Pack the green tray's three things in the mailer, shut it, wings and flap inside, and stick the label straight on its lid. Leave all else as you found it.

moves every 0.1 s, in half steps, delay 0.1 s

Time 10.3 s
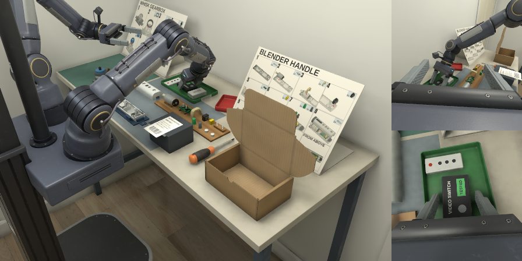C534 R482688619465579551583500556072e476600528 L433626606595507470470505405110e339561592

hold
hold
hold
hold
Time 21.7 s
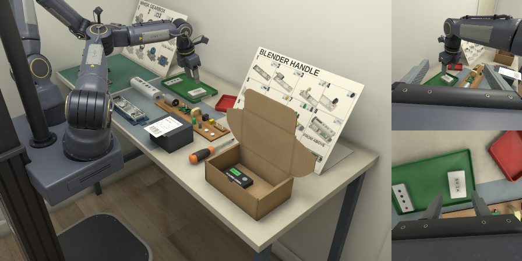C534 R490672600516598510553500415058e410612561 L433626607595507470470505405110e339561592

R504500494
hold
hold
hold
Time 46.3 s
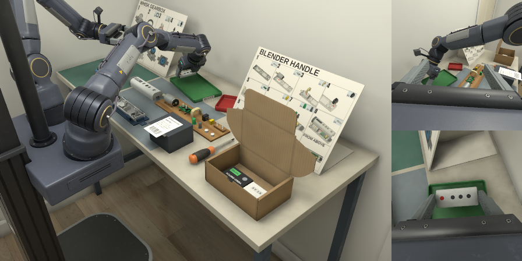C534 R481678634468576556587501549085e446600551 L433626607595507470470505405110e339561592

R500472394511496509500e510430455
R502478392511498509500e517438451
R504480392510498507500e521446449
R504480390512500505500e523450447
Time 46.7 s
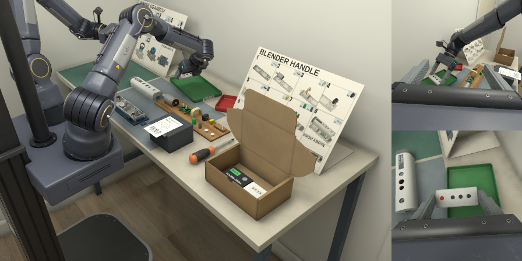C534 R481673612463569562587502550085e449586540 L433626607595507470470505405110e339561592

R506482388512500505500e523454447
R508482391510500503500e521460447
R510480393510502499500e519462445
R512478391510504497500e515462441
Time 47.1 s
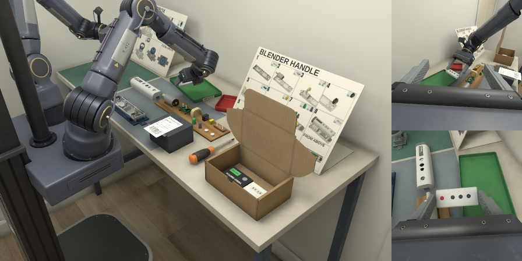C534 R483669589461563568587500550085e453576528 L433626606595507470470505405110e339561592

R512476391510504495500e513464441
R512476395508506494500e509466441
R512476391508506492500e506466438
R512478391505506490500e505470438
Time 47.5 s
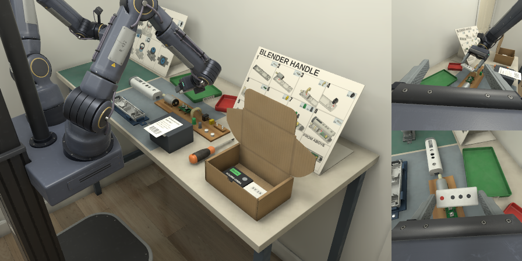C534 R486664566467559574589493545085e455568514 L433626606595507470470505405110e339561593

R512480395503506490500e503474440
R512480391504506492500e503478440
R512484391502504494500e503484444
R510488393500502494500e505490452
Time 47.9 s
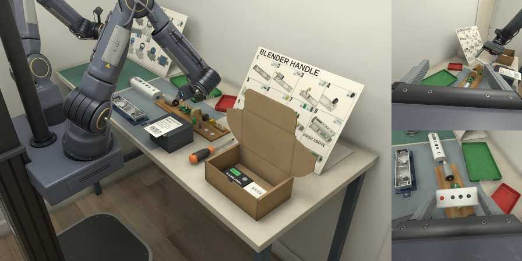C534 R488659543475558577590485541085e456563501 L433626606595507470470505405110e339561593

R508490391498502496500
R508494389496500500500
R512496389494498502500
R516498393494496502500
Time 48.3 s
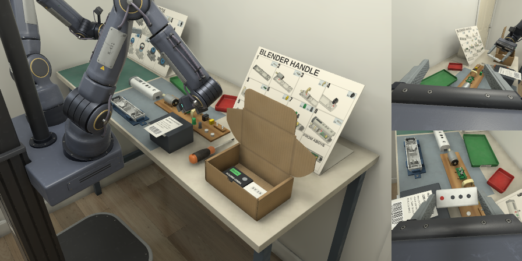C534 R491658520477560576590484540085e458562492 L433626606595507470470506405110e339561592

R518500393492494502500e537522486
R524500390490492503500e546530491
R532500394488490503500e550534491
R542500399486490503500e553540489
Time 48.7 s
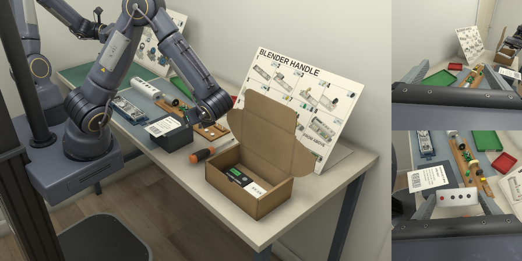C534 R496658497472564571588488545085e467568489 L433626606595507470470506405110e339561593

R553500401484488503500e557548487
R559502411484486501500e555552485
R565504414484486499500
R572510422484486497500e548552463
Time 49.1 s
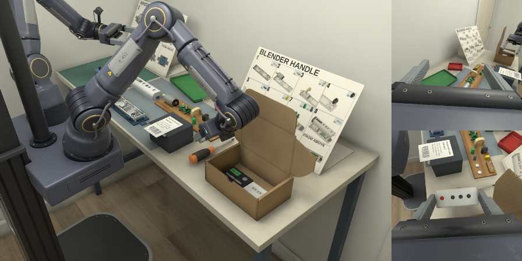C534 R508658476465571560584496554085e479579485 L433626606595507470470505405110e339561592

R574518428484486497500e548558459
R555532449488488497500
R532540470492492496500
R513528489
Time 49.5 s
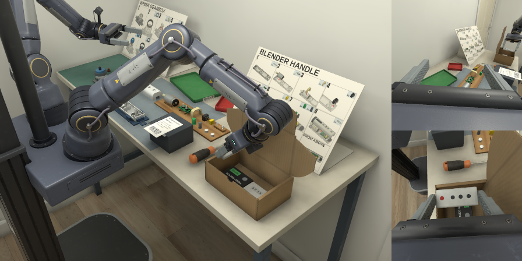C534 R521663462460577549578501563085e488590479 L433626606595507470470506405110e339561593

hold
hold
hold
hold
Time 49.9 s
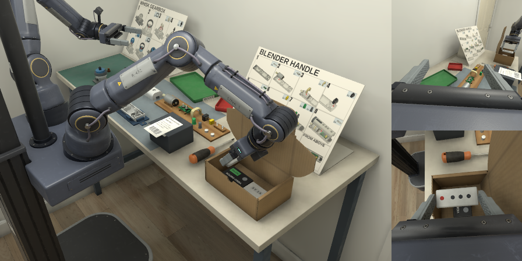C534 R523666462461578548578500563085e489591479 L433626606595507470470506405110e339561592

hold
R496498504
hold
hold
hold
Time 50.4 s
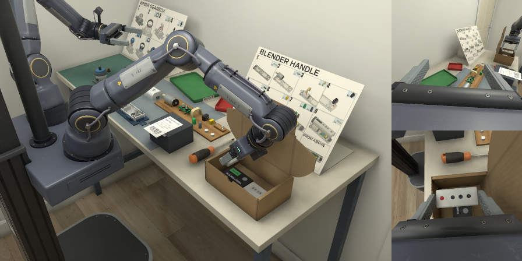C534 R522666462461578548578500563085e488591479 L433626606595507470470506405110e339561593

R506516502500500498500
R514536505
R510556503
R502566502
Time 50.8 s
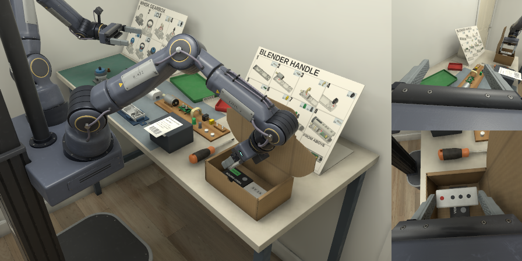C534 R525673463461579548578500563085e491596479 L433626606595507470470506405110e339561593

R498556500
R498538500
R498526498
R498516500500500498510e506514508
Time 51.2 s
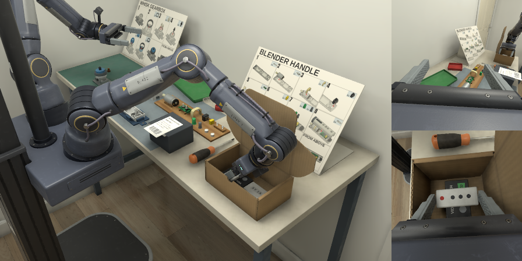C534 R525683463461579548578500563085e493601478 L433626606595507470470506405110e339561592

R498508500500500498506e504508508
hold
hold
hold
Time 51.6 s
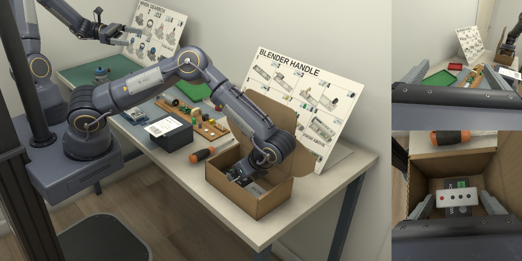C534 R525684463462579548578499563095e494602479 L433626606595507470470506405110e339561593

hold
hold
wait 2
R498474500
R498448500
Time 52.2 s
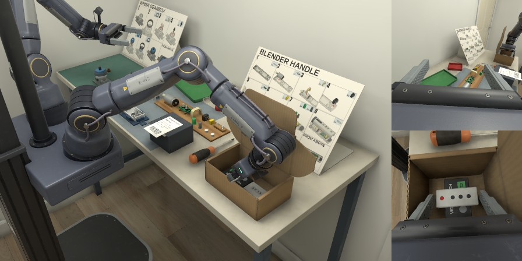C534 R525683463462579548578499563091e493601479 L433626606595507470470506405110e339561593

R498422498502500504500
R498412494506500508500
R501432486508500508500e490486465
R503456480506500506500e494496460
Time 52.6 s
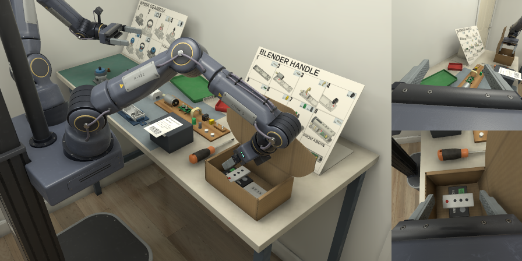C534 R525667462459576551578500563091e490595475 L433626606595507470470505405110e339561593

R507468478506500506500e498506460
R507470480508500506500e499508452
R505472480506500506500e488500435
R505478482504500504500e484498435
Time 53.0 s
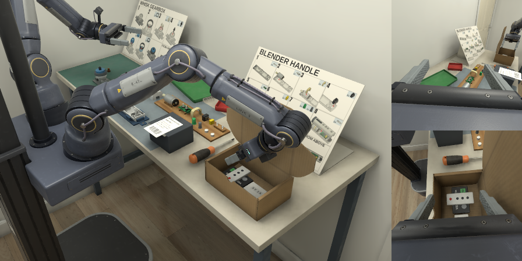C534 R527660457455571554578501563091e489595464 L433626606595507470470506405110e339561593

R503486486e487500455
R503492488e488502465
R501494490e490504467
R501492490e488504463
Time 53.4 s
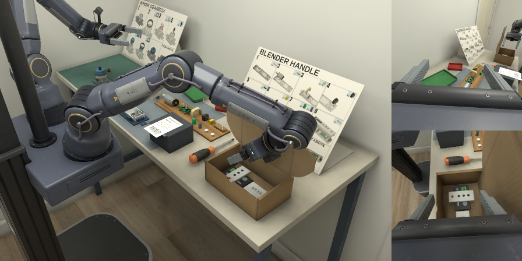C534 R528658454455571555578501563091e487595455 L433626606595507470470506405110e339561593

R501494490e487508455
R500496492500500502500e483514445
R501492490500500500500e480520435
R503488490e481518449
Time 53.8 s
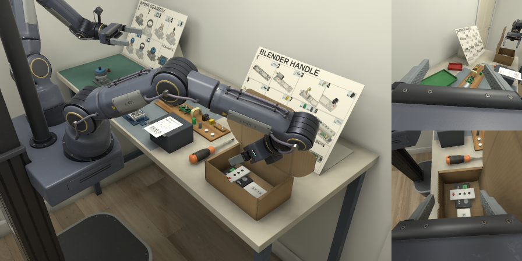C534 R529658452454571554578502563091e483598443 L433626606595507470470506405110e339561592

R502490494
hold
hold
hold
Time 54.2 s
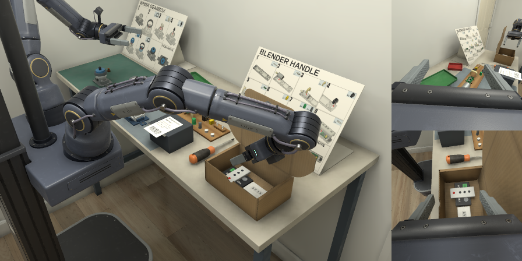C534 R530657451455571554578501563091e482600440 L433626606595507470470506405110e339561593

R496498500500502498500 B499498500
B497493499
B495486499
B492479498
